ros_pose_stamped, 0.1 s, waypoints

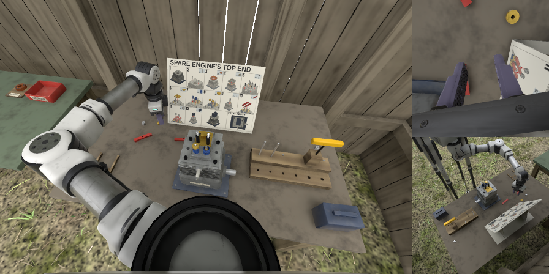R 772 194 108, -1 -1 -100, 99 13 -1, 36. Base. Head 0 54. Camera 243 0 695, 59 0 -81, 0 -100 0
pose: {position: {x: 0.7715, y: 0.1940, z: 0.1078}, orientation: {x: -0.660, y: -0.751, z: 0.008, w: 0.000}}
gripper: {position: 0.0363}
base: {forward: 0.0000, left: 0.0000, turn_left: 0.000}
head: {pan: 0.000, tilt: 0.944}

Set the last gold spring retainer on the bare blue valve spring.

pose: {position: {x: 0.8265, y: 0.2327, z: 0.0592}, orientation: {x: -0.641, y: -0.768, z: 0.005, w: -0.003}}
base: {forward: 0.0000, left: 0.0006, turn_left: 0.000}
head: {pan: -0.005, tilt: 0.944}
